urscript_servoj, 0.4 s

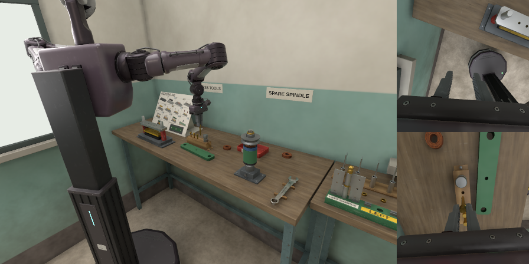R joints 100 68 -119 107 -69 -3 67, 423 -345 150, 0 0 -100, -87 50 0, 11. L joints 131 55 -127 114 -80 20 -52, 441 271 316, 0 0 -100, -27 -96 0, 38. Torso joints 872. Base. Camera -684 -657 561, 89 26 -37, 25 -97 -8
servoj([1.7393, 1.1936, -2.0770, 1.8695, -1.2114, -0.0456, 1.1731]) # right
rq_move(228) # right
servoj([2.2930, 0.9531, -2.2087, 1.9833, -1.3876, 0.3521, -0.9087]) # left
rq_move(166) # left
set_torso([0.872])
set_base([0.000, 0.000, 0.0000])

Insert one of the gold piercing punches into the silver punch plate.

servoj([1.9258, 1.0702, -2.0609, 1.9671, -1.3432, 0.0853, 1.3857]) # right
rq_move(255) # right
servoj([2.2940, 0.9516, -2.2083, 1.9792, -1.3892, 0.3549, -0.9117]) # left
set_torso([0.871])
set_base([0.000, 0.000, -0.0003])
